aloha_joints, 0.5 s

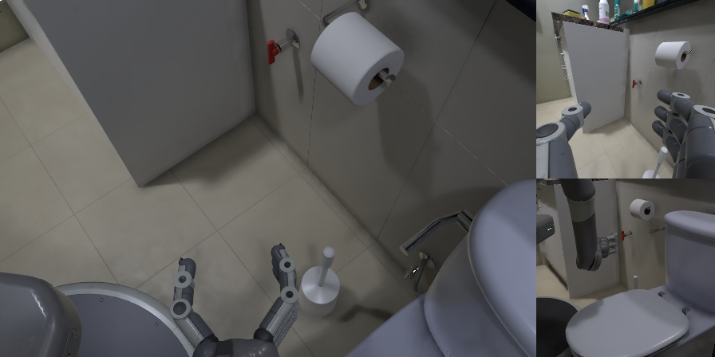R joints 27 61 22 134 48 72 -115, 325 257 624, -16 98 -12, 99 17 1, 108, tips 0 -71 176, 30 60 178, 0 60 178, -30 60 178. Torso joints 486. Camera 414 70 1297, -8 45 -89, 99 13 -3
[0.474, 1.065, 0.376, 2.336, 0.835, 1.252, -2.006, 0.71, 0.000, -0.071, 0.176, 0.030, 0.060, 0.178, 0.000, 0.060, 0.178, -0.030, 0.060, 0.178, 0.486]

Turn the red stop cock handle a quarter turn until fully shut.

[0.253, 0.982, 0.438, 2.138, 0.545, 1.276, -1.851, 0.45, 0.000, -0.053, 0.176, 0.030, 0.037, 0.178, 0.000, 0.037, 0.178, -0.030, 0.037, 0.178, 0.486]
